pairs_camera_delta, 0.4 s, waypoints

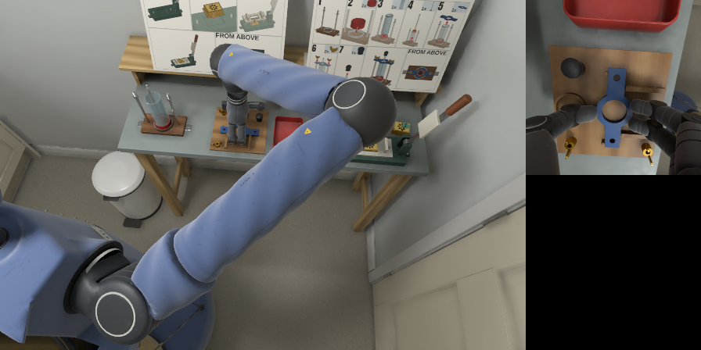R -80 -157 1210, -1 43 90, -9 90 -43, 46, tips 0 -35 159, 15 34 161, -15 34 161. Base. Camera 1856, 1 -44 -90

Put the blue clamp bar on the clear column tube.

position x=+0 y=-4 z=-7 rotation rx=-0.2 ry=-0.3 rz=+0.1 grip=-15 thumb thumb_x=+0 thumb_y=+5 thumb_z=-2 index index_x=+0 index_y=-4 index_z=-1 middle middle_x=+0 middle_y=-4 middle_z=-1 | base forward=+0 left=+0 turn_left=+0.0
